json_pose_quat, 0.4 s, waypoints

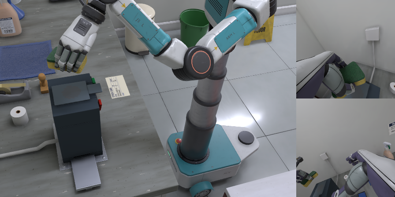R 511 -30 455, 39 81 -43, 91 -41 4, 93, tips 15 -10 122, 21 103 119, 4 105 123, -13 105 119, -28 101 98. L 674 283 383, 32 -12 -94, -59 -80 -10, 47, tips 17 -13 123, 21 -75 123, 4 -75 123, -13 -70 120, -28 -71 108. Camera 704 1041 1004, -24 -65 -72, -95 30 5
{"right": {"position": [0.511, -0.030, 0.455], "rotation": [0.274, -0.706, -0.468, -0.456], "gripper": 0.093, "thumb": [0.015, -0.010, 0.122], "index": [0.021, 0.103, 0.119], "middle": [0.004, 0.105, 0.123], "ring": [-0.013, 0.105, 0.119], "little": [-0.028, 0.101, 0.098]}, "left": {"position": [0.674, 0.283, 0.383], "rotation": [0.004, 0.933, -0.315, 0.175], "gripper": 0.047, "thumb": [0.017, -0.013, 0.123], "index": [0.021, -0.075, 0.123], "middle": [0.004, -0.075, 0.123], "ring": [-0.013, -0.070, 0.120], "little": [-0.028, -0.071, 0.108]}}

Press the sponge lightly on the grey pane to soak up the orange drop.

{"right": {"position": [0.511, -0.029, 0.455]}, "left": {"rotation": [0.003, 0.933, -0.315, 0.175], "gripper": 0.033, "thumb": [0.015, -0.017, 0.122], "index": [0.021, -0.072, 0.122], "ring": [-0.012, -0.067, 0.119], "little": [-0.028, -0.070, 0.108]}}
